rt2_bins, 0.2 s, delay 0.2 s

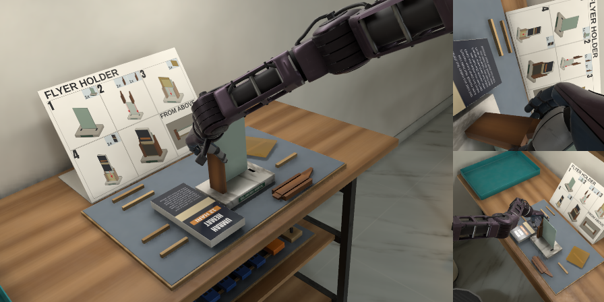R 588 -360 132, -20 -50 -84, 95 -30 -5, 48, tips 13 8 105, 18 72 106, 3 65 107, -11 70 103, -23 70 92. Base. Camera 204 427 634, 35 -80 -49, -93 -36 -8

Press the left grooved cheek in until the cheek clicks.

0 135 126 126 128 128 128 88 128 128 128 128 128 128 128 124 129 128 128 128 128 129 128 128 128 128
